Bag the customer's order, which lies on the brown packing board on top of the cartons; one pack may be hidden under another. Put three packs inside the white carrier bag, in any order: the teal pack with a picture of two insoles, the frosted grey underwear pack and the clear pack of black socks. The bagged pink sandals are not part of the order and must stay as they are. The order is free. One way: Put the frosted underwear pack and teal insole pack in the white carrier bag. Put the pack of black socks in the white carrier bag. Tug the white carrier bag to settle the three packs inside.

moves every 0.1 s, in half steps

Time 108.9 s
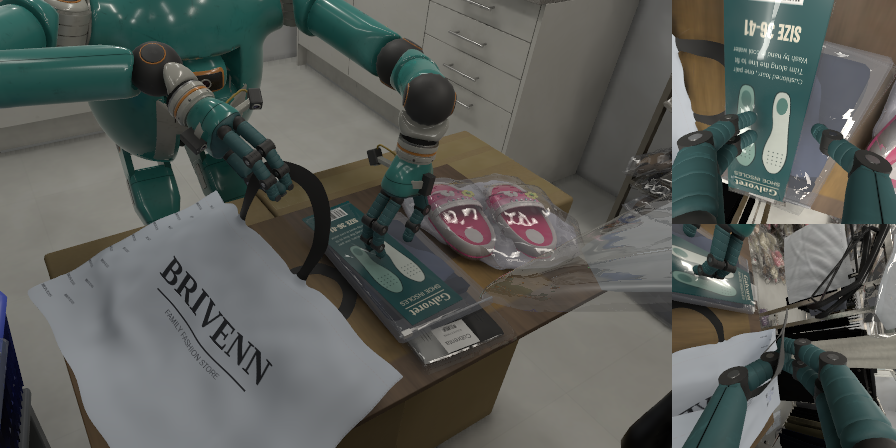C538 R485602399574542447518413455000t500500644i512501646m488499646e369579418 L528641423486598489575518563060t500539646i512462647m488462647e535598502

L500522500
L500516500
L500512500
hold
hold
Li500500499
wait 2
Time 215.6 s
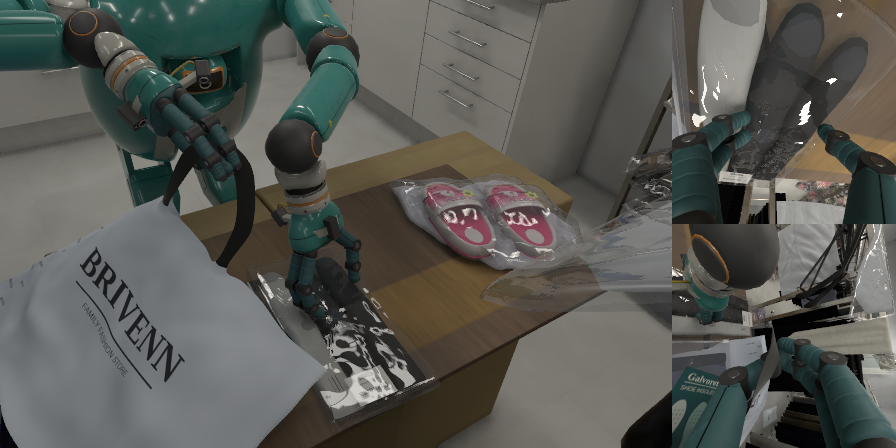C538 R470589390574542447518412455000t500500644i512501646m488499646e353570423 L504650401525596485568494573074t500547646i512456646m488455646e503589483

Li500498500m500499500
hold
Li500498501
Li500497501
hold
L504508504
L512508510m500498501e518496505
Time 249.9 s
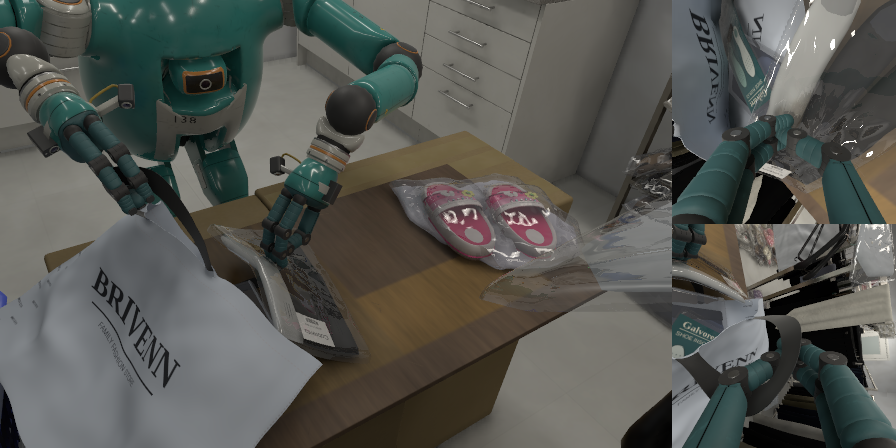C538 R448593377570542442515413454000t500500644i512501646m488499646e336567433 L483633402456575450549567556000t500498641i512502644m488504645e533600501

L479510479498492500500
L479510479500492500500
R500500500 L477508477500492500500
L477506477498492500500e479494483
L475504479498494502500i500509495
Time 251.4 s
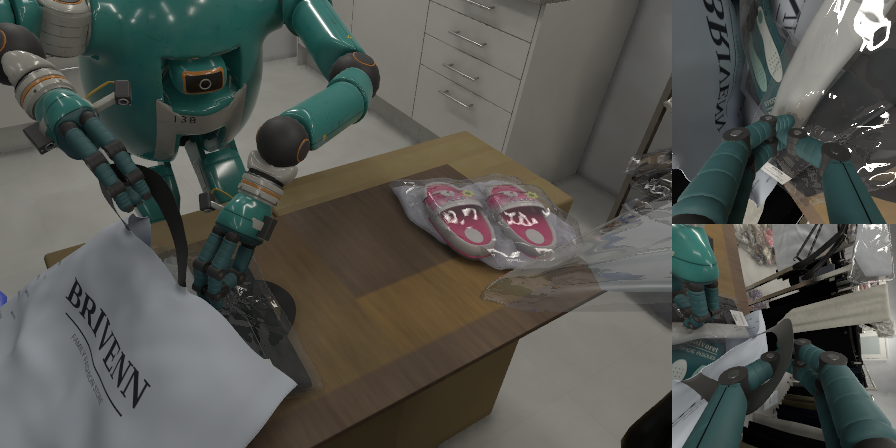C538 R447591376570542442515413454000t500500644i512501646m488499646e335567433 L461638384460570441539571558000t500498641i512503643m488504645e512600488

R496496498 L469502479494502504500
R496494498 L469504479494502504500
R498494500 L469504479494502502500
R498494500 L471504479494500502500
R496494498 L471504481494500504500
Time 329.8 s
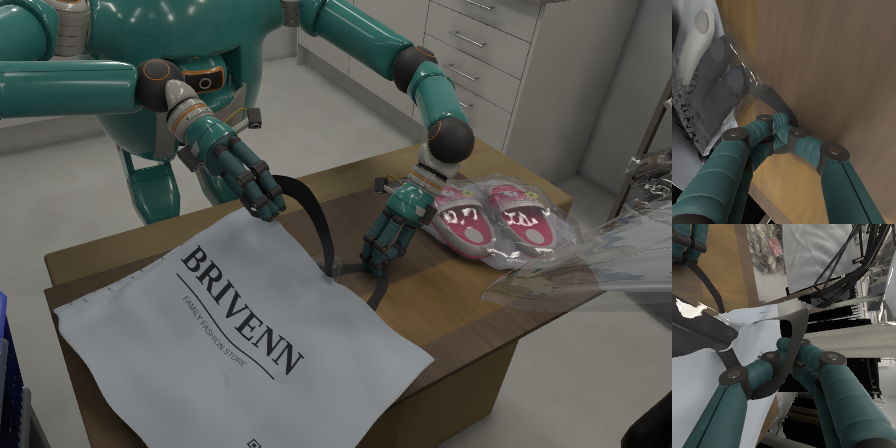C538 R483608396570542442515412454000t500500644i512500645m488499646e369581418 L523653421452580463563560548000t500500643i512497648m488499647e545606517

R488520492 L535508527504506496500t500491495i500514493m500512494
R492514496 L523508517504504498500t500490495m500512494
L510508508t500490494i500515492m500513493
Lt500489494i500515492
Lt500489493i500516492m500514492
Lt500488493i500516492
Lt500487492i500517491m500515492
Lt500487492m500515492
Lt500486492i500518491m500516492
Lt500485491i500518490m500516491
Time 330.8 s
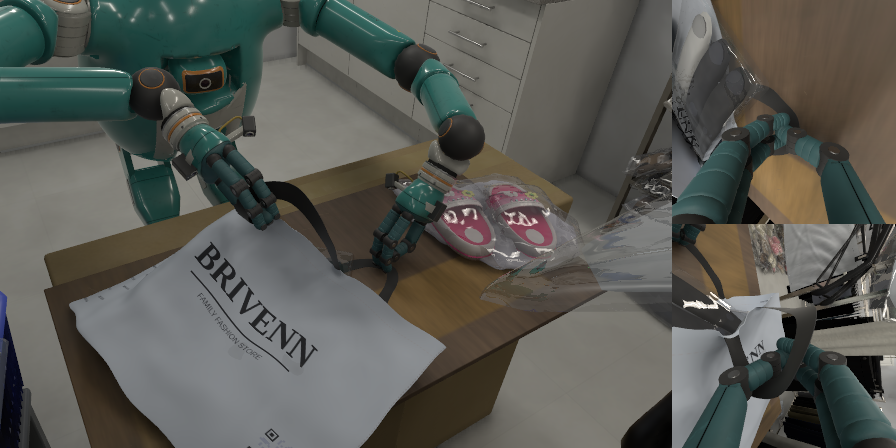C538 R481610395570542442515412454000t500500644i512500645m488499646e367582418 L526652424452581465565559547000t500499643i512498647m488500646e546606518

hold
hold
hold
hold
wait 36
L504498504t500486491i500517491
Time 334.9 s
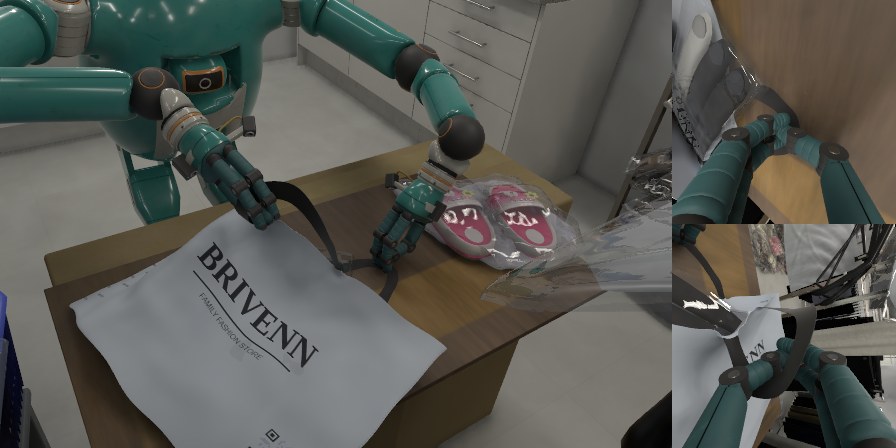C538 R481610395570542442515412454000t500500644i512500645m488499646e367582418 L526652424452581465565559547000t500499643i512498647m488500646e546606518

L502488502t500493495i500511494m500509494
L496480498504494496500t500506500i500497498m500496498
L488480496506486490500t500515503i500488500m500486501
L482486495510480486500t500515503i500487500m500486501
L478490493514476484500
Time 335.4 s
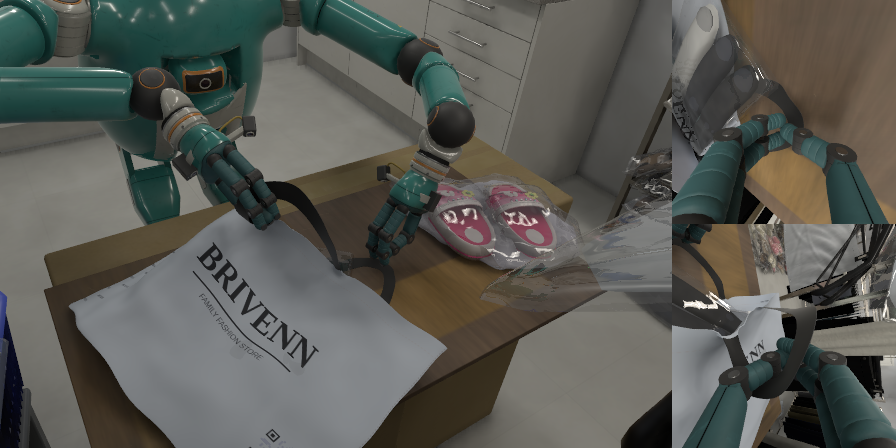C538 R481610395570542442515412454000t500500644i512500645m488499646e367582418 L525649424459584465565554554000t500505643i512494646m488495645e547602518

L474492493513474482500
L474490493513474482500
L476490493513474482500e487468472
L478492493511474482500
L486496496508484488500
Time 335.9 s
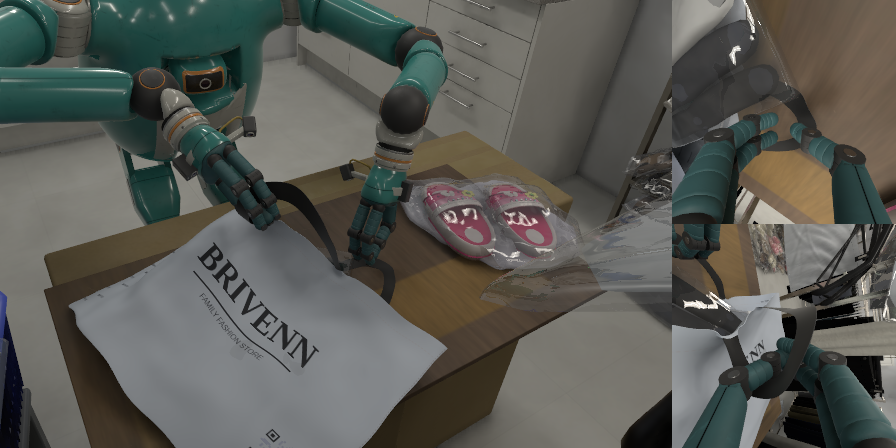C538 R481610395570542442515412454000t500500644i512500645m488499646e367582418 L518647422485594471556533576012t500515646i512486646m488486646e544595512

hold
hold
hold
R500500500
hold
L500500500
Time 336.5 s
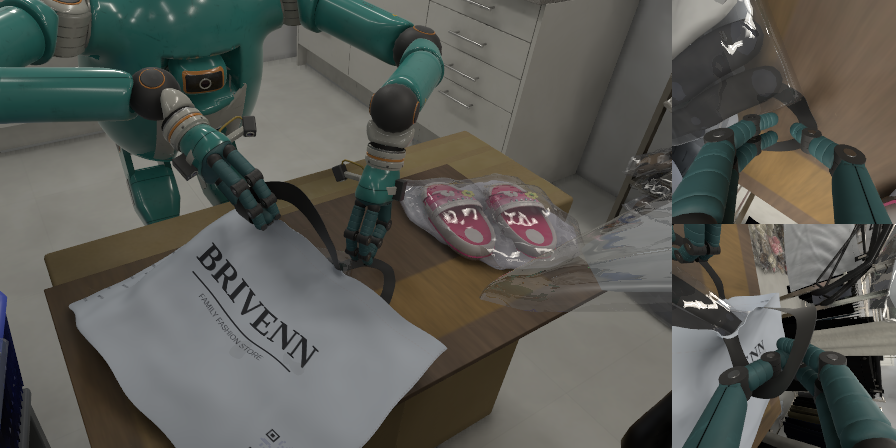C538 R482610395570542442515412454000t500500644i512500645m488499646e367582418 L518647422487595472555531578012t500515646i512486646m488486646e544594511

hold
L500500500500498500500
L502506500500490500500
L504514502500480500500
L504518504498478500500
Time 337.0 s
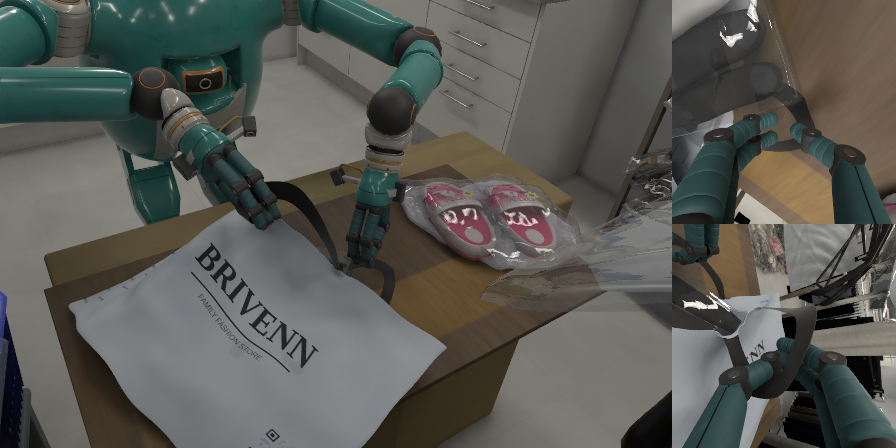C538 R482610395570542442515412454000t500500644i512500645m488499646e367582418 L518649422490595471547530583012t500515646i512486646m488486646e544595511

L504516504498484500500
L504514502500490500500
L500514500
L498512500
hold
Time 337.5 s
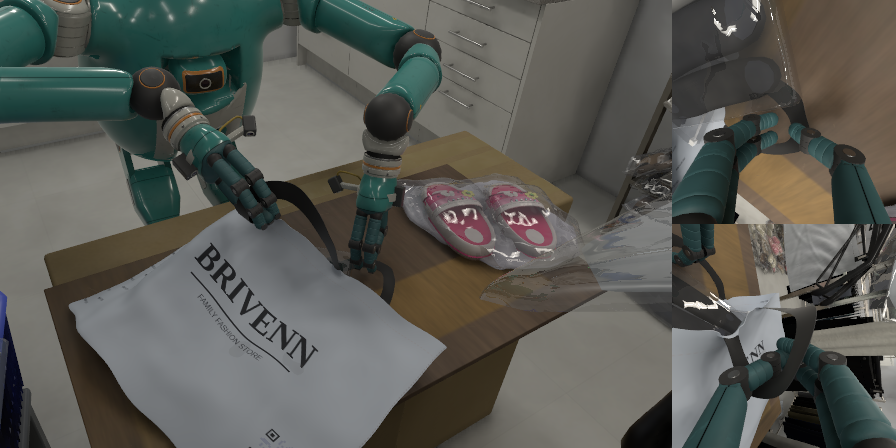C538 R481610395570542442515412454000t500500644i512500645m488499646e367582418 L519651422492595470541531586010t500513645i512486646m488486646e544597512

Lt500502501
L500506500t500503501
hold
Lt500504501
Lt500505502
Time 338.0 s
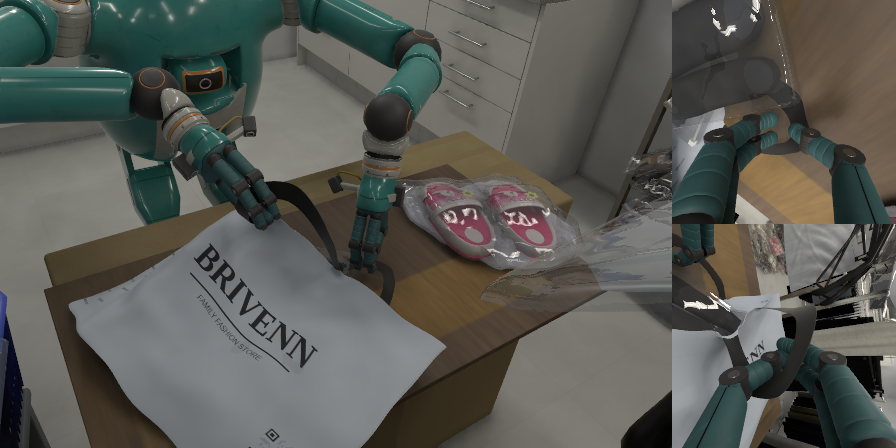C538 R481610395570542442515412454000t500500644i512500645m488499646e367582418 L519651422492595470541531586011t500514644i512486646m488486646e544597512

L500506500502502500500t500512502i500494500m500494500
L498506498506510498500t500522501i500485500m500485500
L496508496510516496500t500533500i500478500m500477500
L496508496512520496500t500542498i500472500m500473500
L496510498512522494500t500550495i500464499m500472500
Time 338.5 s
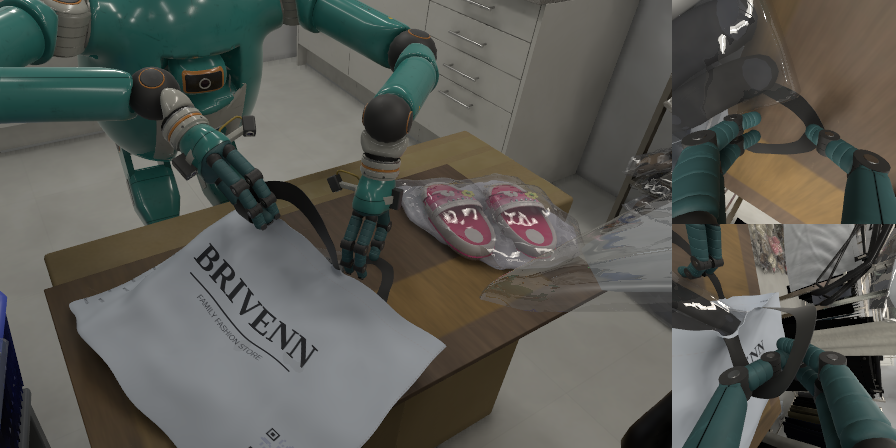C538 R481610395570542442515412454000t500500644i512500645m488499646e367582418 L518650421491597476552525581058t500538643i512463647m488462647e541595508

L498514500510522494500t500554492i500458496m500471500
L498518502510522496500t500558485i500454492m500474500
L500520502510522496500i500464491m500481500
L498516500506520496500t500522492i500472489m500488500
L494508498502518498500t500500501i500486493m500491499
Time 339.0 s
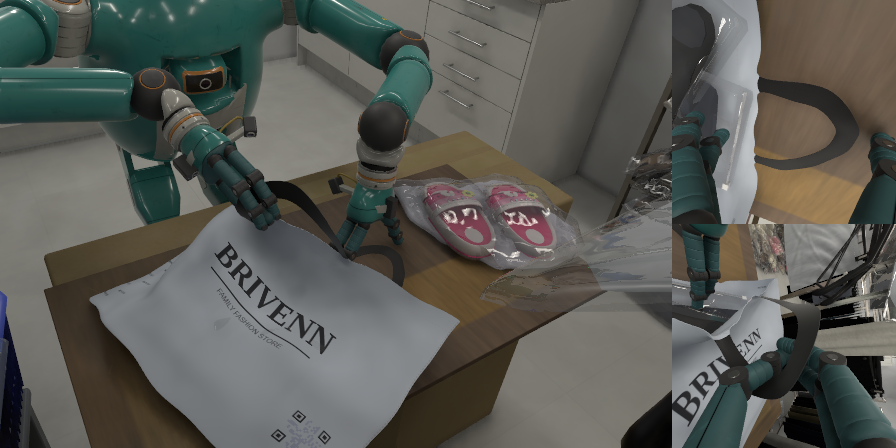C538 R482610395570542442515413454000t500500644i512500645m488499646e367582418 L516652421492599485568516571126t500598631i512407637m488428647e537594503

L492504498504518498500t500483512i500496498m500494499
L492502498504518498500t500481512i500504503
L492504496504516498500t500479512i500516509
L492506498502516498500t500481509i500517509
L492508498502516500500t500482508i500516507m500502501
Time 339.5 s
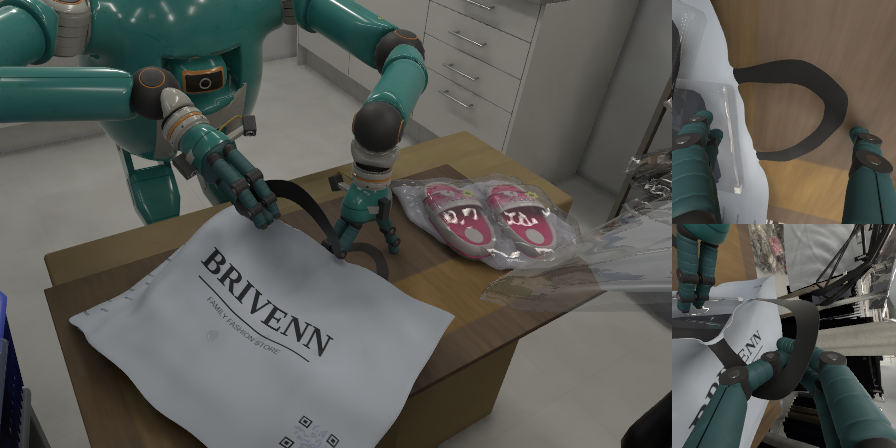C538 R481610395570542442515412454000t500500644i512500645m488499646e367582418 L515652421493599489578512562126t500582642i512417643m488423646e534593500

L492510496502514500500t500483507i500510504
L490510496500512500500t500484506i500508503m500502501
L490512498500510502500i500507503m500502501
L490512498500510502500t500487504i500507503m500502501
L490514498500510502500i500507503
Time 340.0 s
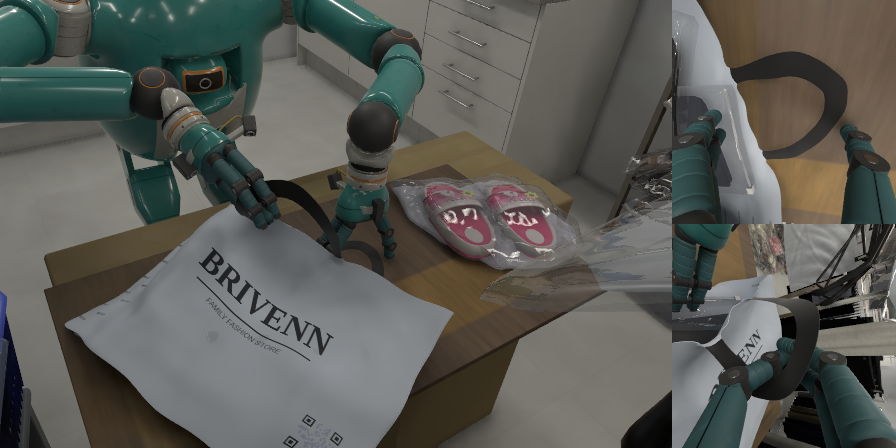C538 R481610395570542442515412454000t500500644i512500645m488499646e367582418 L513651420494599491584510554126t500572647i512425646m488426647e532593499

L490514498500510502500t500490503
L490514498502510502500t500492503i500506502
L490516498502510502500
L490516498500508502500t500494502m500500499
L490514498500508502500t500494502m500499499
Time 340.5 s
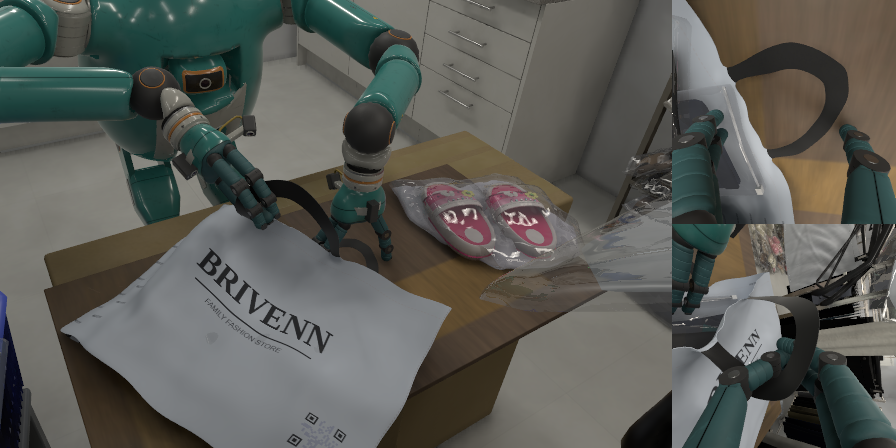C538 R481610395570542442515412454000t500500644i512500645m488499646e367582418 L511651420493599492587510548126t500572647i512426647m488428647e531593498

L490514498502508500500t500494502
L490514498502506500500t500495502
L490514500502506500500m500497499
L490514500502506500500t500496501
L490514500502506500500t500496501
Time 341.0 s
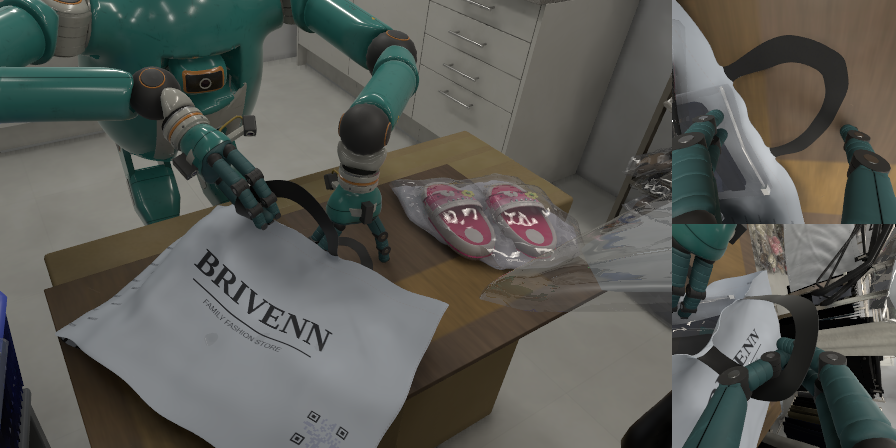C538 R482610395570542442515412454000t500500644i512500645m488499646e367582418 L510652420493599493589509544126t500573646i512426647m488428647e530593497

L490514500502506500500t500496501i500504502m500497499
L490514500502506500500t500497501m500496499
L490514498502506500500
L490514498
L492514498502504498500i500506502m500497499
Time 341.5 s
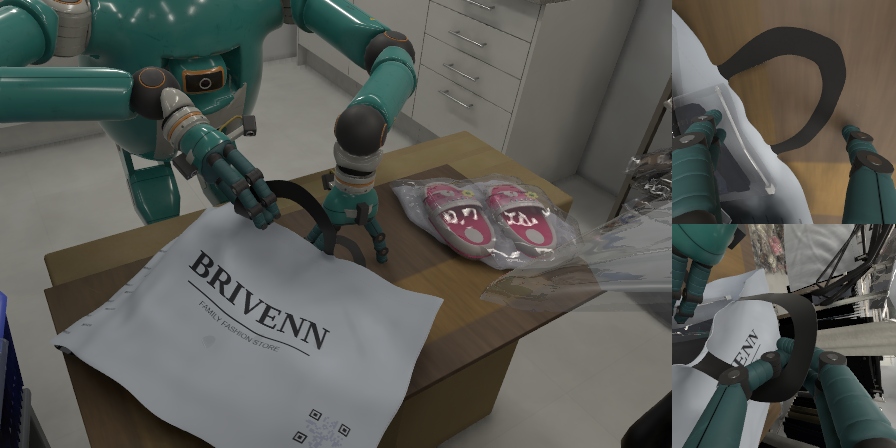C538 R481610395570542442515412454000t500500644i512500645m488499646e367582418 L508652419493599493590510542126t500575645i512425646m488426647e529593496

L490514498502504498500t500496502
L490512498i500507502
L490512498502504500500
L490514498504504498500m500497498
L490514498504504498500
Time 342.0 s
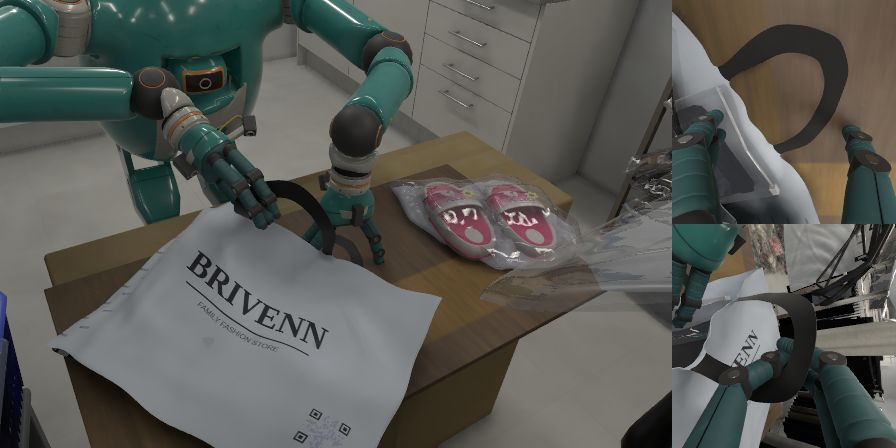C538 R482610395570542442515412454000t500500644i512500645m488499646e367582418 L506652419493600494591509540126t500575646i512426646m488426647e528593495

L490514500
L492514500i500505502
L492514500t500496501
L490514498502504498500e494496496
L490514498
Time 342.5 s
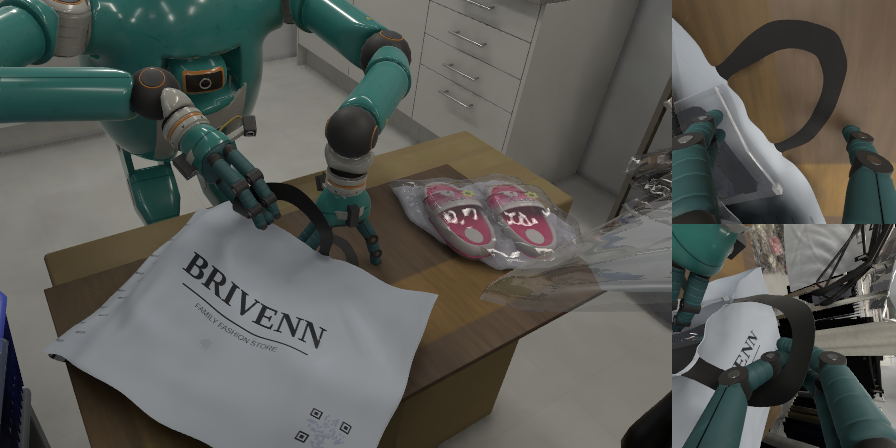C538 R482610395570542442515412454000t500500644i512500645m488499646e367582418 L505652418493600494592509538126t500575646i512426646m488426646e527592495

L492512500m500497500
L494514500504502498500
hold
Lm500498499
Li500506503
Lt500497502m500498499
hold
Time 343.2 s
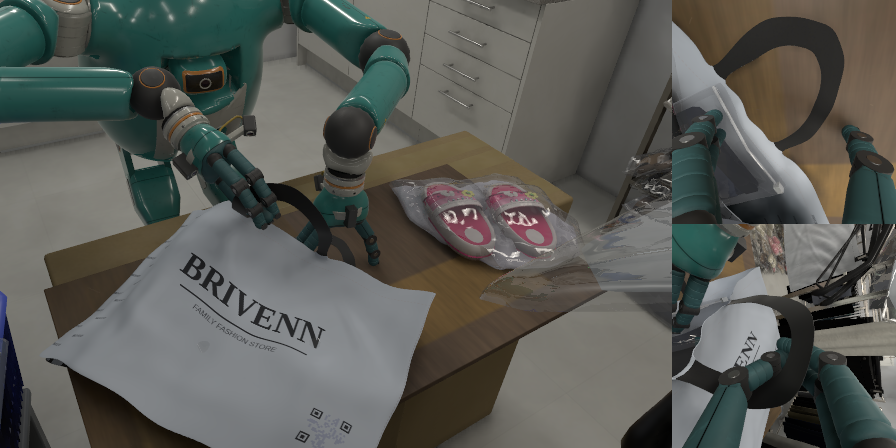C538 R482610395570542442515412454000t500500644i512500645m488499646e367582418 L504652418493600494592509538126t500574646i512425646m488426647e526592494

Lt500498501
hold
hold
Li500507502m500498499
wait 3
L498514502t500498501i500506502
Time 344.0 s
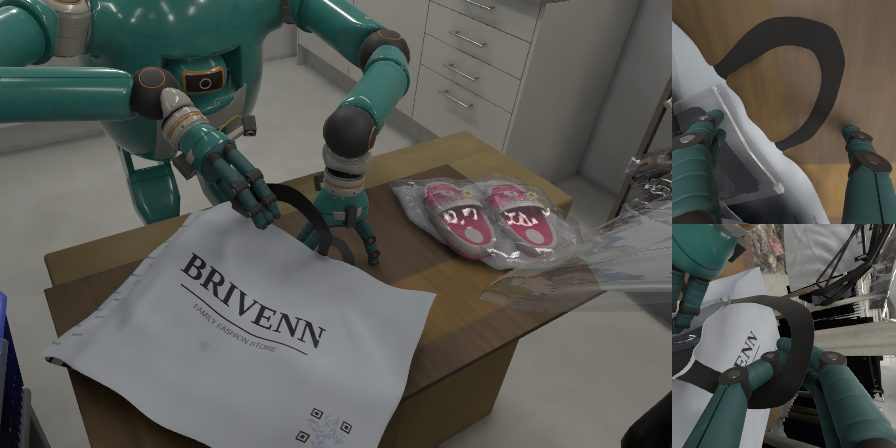C538 R481610395570542442515412454000t500500644i512500645m488499646e367582418 L504652418493600494592509538126t500575646i512427647m488426647e526592494

hold
hold
Lt500498500
Li500505502
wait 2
Lt500499501
hold
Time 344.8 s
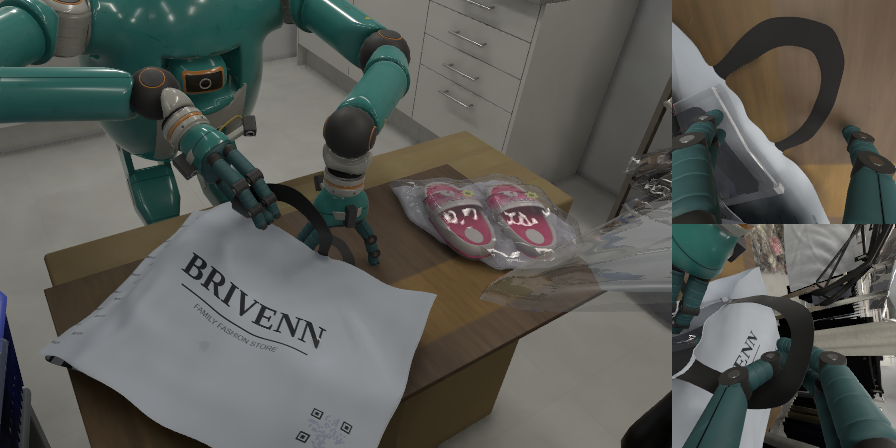C538 R481610395570542442515412454000t500500644i512500645m488499646e367582418 L504652418492600494592509538126t500575645i512426647m488426646e526592494

hold
hold
hold
hold
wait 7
Lm500498500
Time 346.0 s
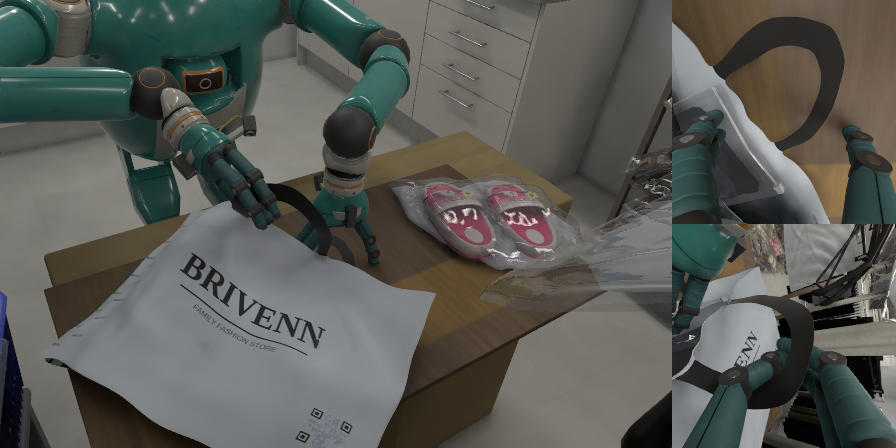C538 R481610395570542442515412454000t500500644i512500645m488499646e367582418 L504652418492600494592509538126t500575646i512426647m488426646e526592494

hold
hold
Li500505501
hold
Lm500498499
Li500505502
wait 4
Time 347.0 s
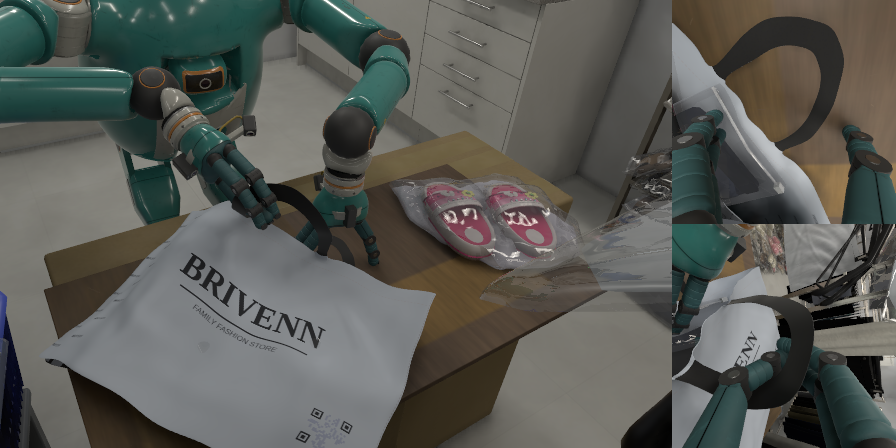C538 R481610395570542442515412454000t500500644i512500645m488499646e367582418 L504652418493600494592509538126t500575646i512426646m488426647e526592494

hold
Lm500498498
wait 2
Lm500498499
Li500505503
L498512502t500497500i500507502m500503500
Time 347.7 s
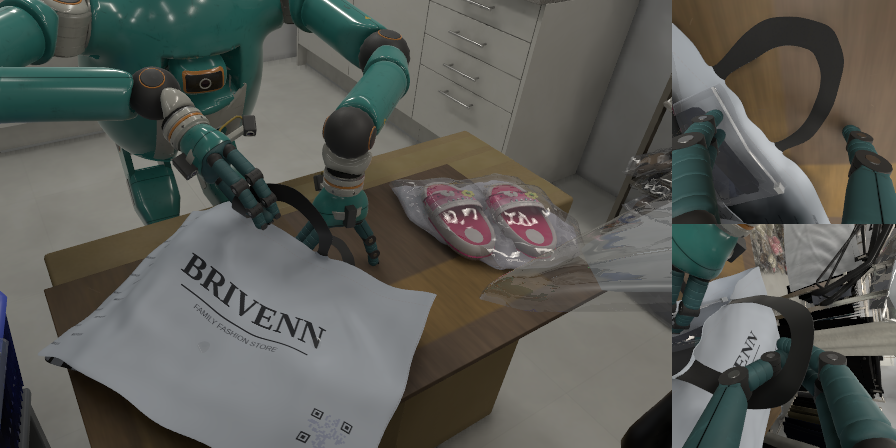C538 R481610395570542442515412454000t500500644i512500645m488499646e367582418 L504652418493600494592509538126t500575646i512426647m488426646e526592494

L498502504502500498500t500495500i500506501m500507501
L500488508500498500500t500495500i500505500m500507501
L500478510500496500500t500495500i500504500m500507501
L502474510498496502500t500496500i500504500m500506501
L500472510496496504500i500504500m500505500
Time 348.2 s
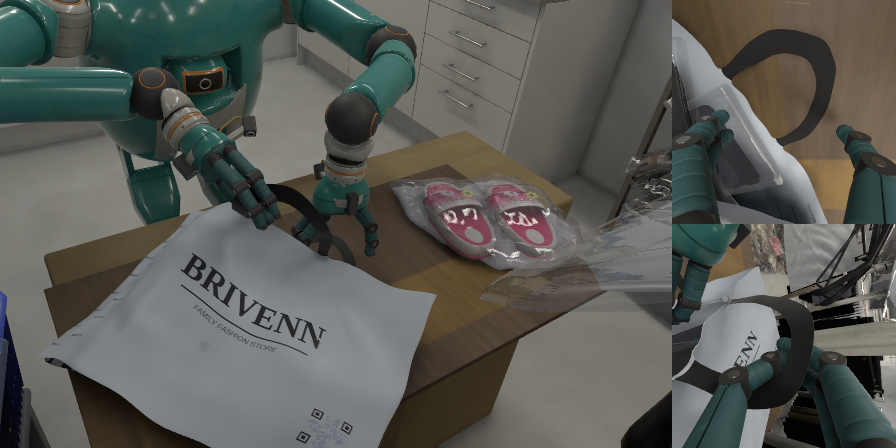C538 R482610395570542442515412454000t500500644i512500645m488499646e367582418 L504647420491599493591511540116t500568646i512433647m488436647e529590496

L502474510496494504500t500497500i500504500m500505500
L500482510498494504500t500497500i500504500m500504500
L500492508496494504500t500497500i500504500m500504500
L500498508496494504500t500497500i500504500m500504500
L502498510496494506500t500497500m500504500
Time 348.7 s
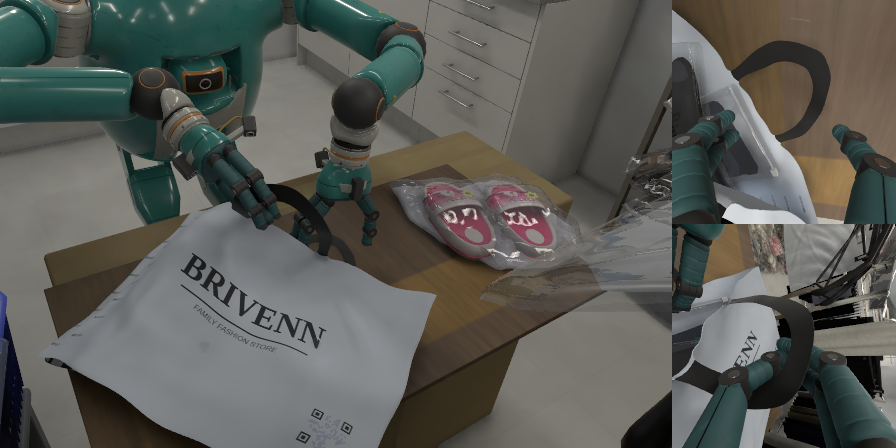C538 R482610395570542442515412454000t500500644i512500645m488499646e367582418 L504643423488599489588516545105t500563646i512439647m488442647e534590500

L502498510496494506500t500497500i500503500m500505500
L502500508494494506500t500497500i500504500m500505500
L502500508494492506500t500497500m500505500
L502500510496492506500t500497500i500504500m500505500
L500498510496492506500t500496500i500504500m500505500
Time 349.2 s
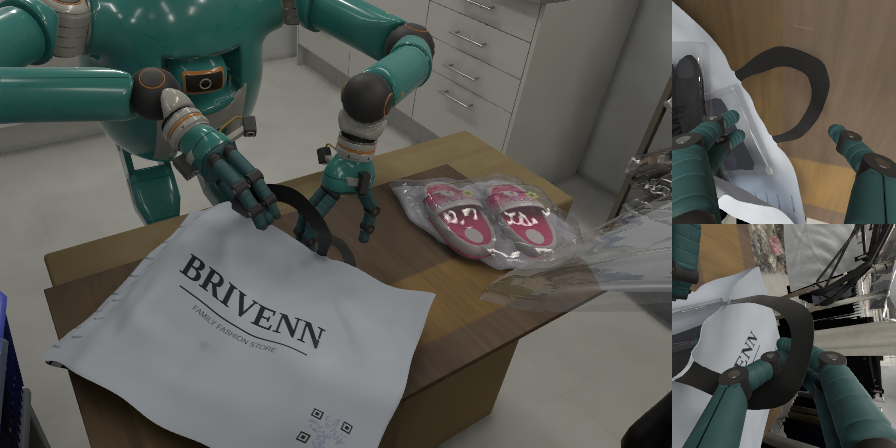C538 R482610395570542442515412454000t500500644i512500645m488499646e367582418 L505643425483597484584523550095t500558646i512444647m488449647e539592505

L500498510494494506500m500505500
L502498510494494506500t500496500i500504500m500505500
L502500508494492506500t500496500i500504500m500505500
L500500510494492506500t500496500i500504500m500505500
L500500510494492506500t500496500i500504500m500505500
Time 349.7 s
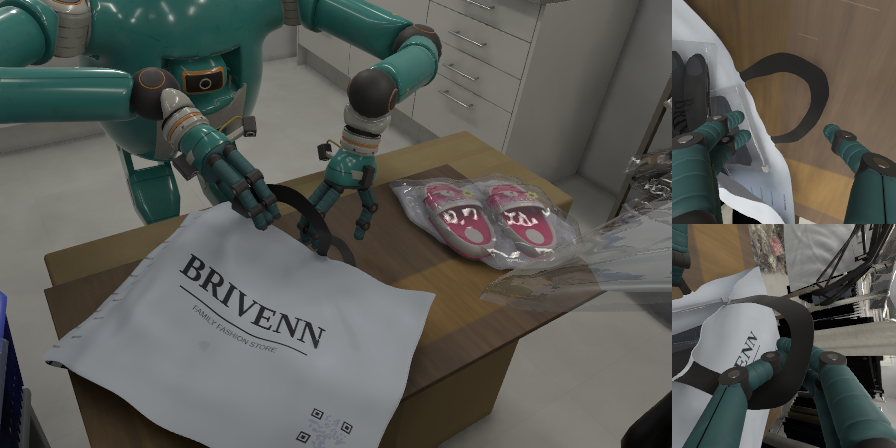C538 R482610395570542442515412454000t500500644i512500645m488499646e367582418 L505642427479595478579530554084t500553646i512449647m488455647e543594510

L502500510494492506500t500496500i500504500m500505500
L502500508494492508500t500496500i500504500m500505500
L500500508494492508500t500496500i500504500m500505500
L500500510494492508500t500496500i500504500m500505500
L500502510494492506500t500496500i500504500m500505500
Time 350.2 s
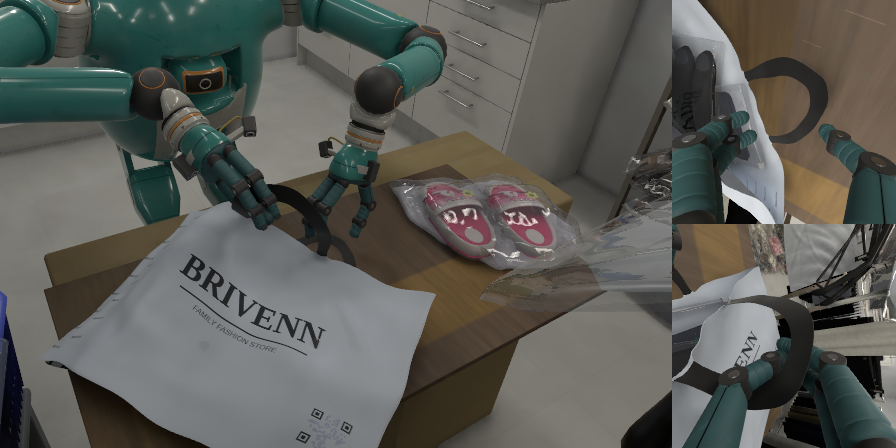C538 R482610395570542442515412454000t500500644i512500645m488499646e367582418 L505642430475592470572539558071t500547646i512455647m488463647e547596516

L502500510494490506500t500496500i500504500m500505500
L500502510494490508500t500496500i500505500m500505500
L502500510494492508500t500496500i500505500m500505500
L500502510494492508500t500496500i500505500m500505500
L500502508494490508500t500495500i500505500m500505500
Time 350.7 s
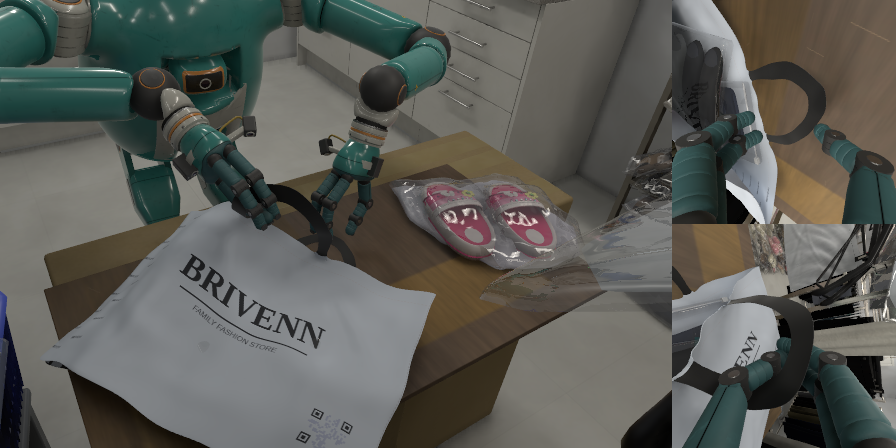C538 R482610395570542442515412454000t500500644i512500645m488499646e367582418 L506642432471588463563546562059t500542646i512461647m488469647e551598522

L502502510492490506500t500495500i500505500m500505500e513502524
L500500510492492506500t500495500i500505500m500505500
L500502510494492508500t500495500i500505500m500505500
L500502508494490508500t500495500i500505500m500505500
L502502510492490508500t500495500i500506500m500505500
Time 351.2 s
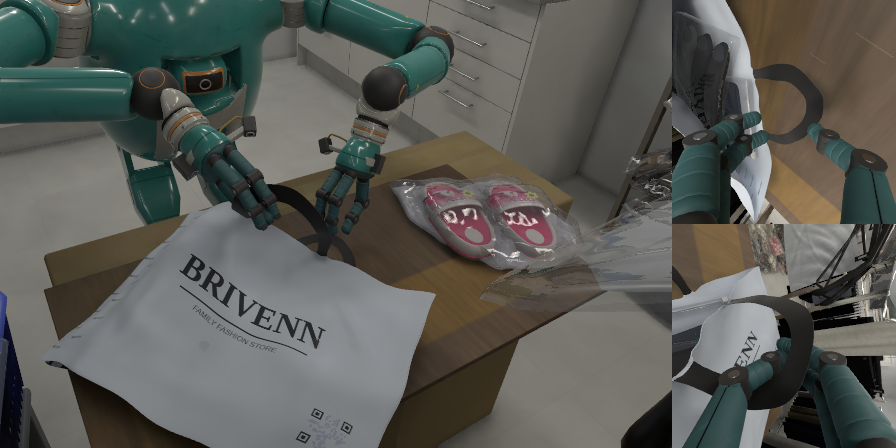C538 R482610395570542442515412454000t500500644i512500645m488499646e367582418 L506642435469584455554554564045t500534646i512468647m488476647e554600529

L500504510492490508500t500494500i500506500m500505500
L502506510492490508500t500494500i500506500m500505500
L500508508494490508500t500494500i500506500m500505500
L502510508494490508500t500494500i500506500m500505500
L502510510492490508500t500494500i500506500m500505500
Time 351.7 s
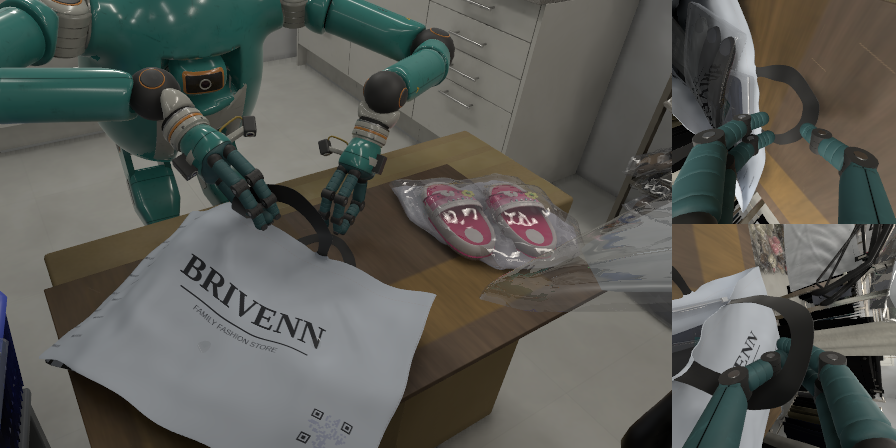C538 R482610395570542442515412454000t500500644i512500645m488499646e367582418 L506644437468578447543562566029t500526646i512476647m488483647e556603535

L500510510492490508500t500494500i500506500m500505500
L500510510492490508500t500494500i500506500m500505500
L500520506t500494500i500506500m500505500
L500532502498498502500t500494500i500506500m500505500
L498532500t500494500i500506500m500506500
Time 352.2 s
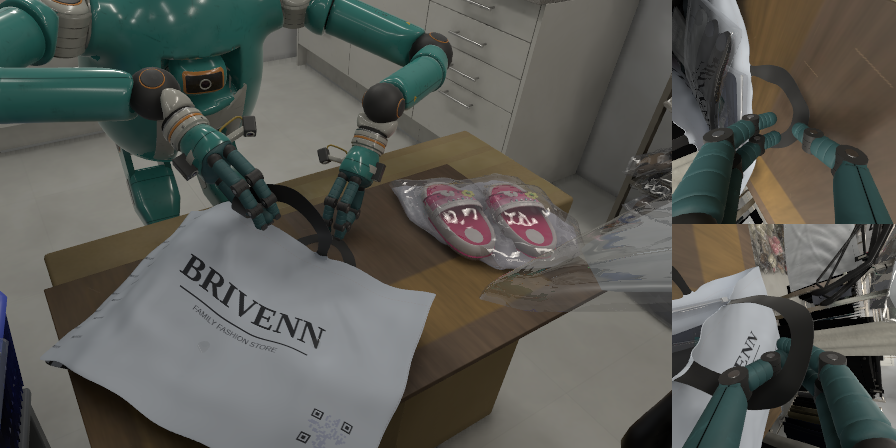C538 R482610395570542442515412454000t500500644i512500645m488499646e367582418 L506649439468574441536567565011t500516646i512485647m488490647e556607541

L500522500t500494500i500506500m500506500
L502516500t500496500i500506499m500506499
L500516500t500497501i500506500m500506500
L500516500t500498502i500506500m500505500
L500514500t500499502i500505500m500504500
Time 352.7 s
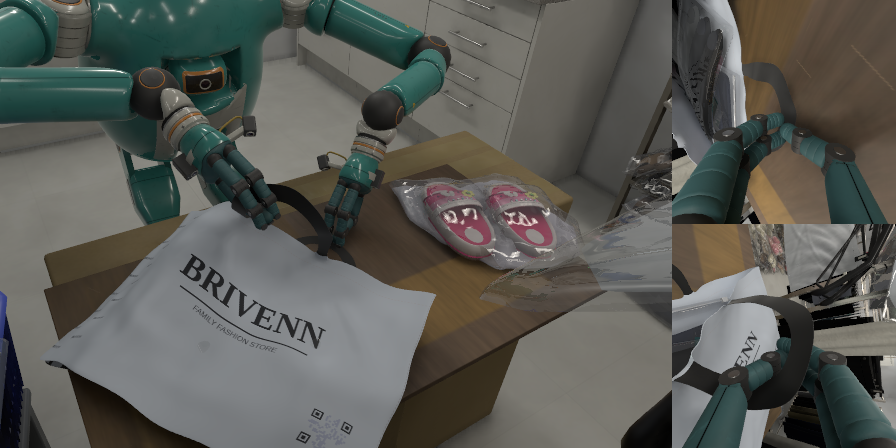C538 R481610395570542442515412454000t500500644i512500645m488499646e367582418 L506652439468574441536567565000t500504644i512492647m488496648e556609541

L500512500t500499502i500506500
L500512500t500499502i500507500
L500512500t500501501i500504499m500506498
Lt500495497i500509495m500511495
Lt500488493i500515492m500517492
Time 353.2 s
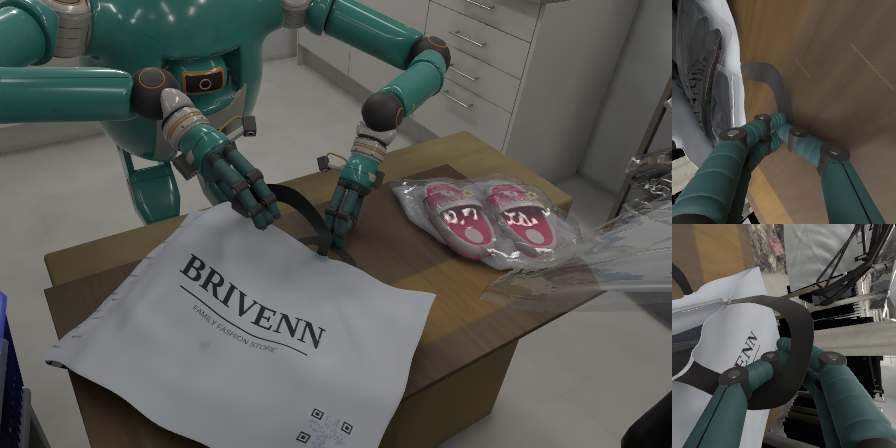C538 R481610395570542442515412454000t500500644i512500645m488499646e367582418 L506653438468574441536568565000t500500643i512495648m488496648e556609541

Lt500483490i500520490m500521489
hold
hold
Li500517491
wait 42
R502502502
R512506508502500502500 L506508502504502500500
R522510515504498504500 L514508502504504500500
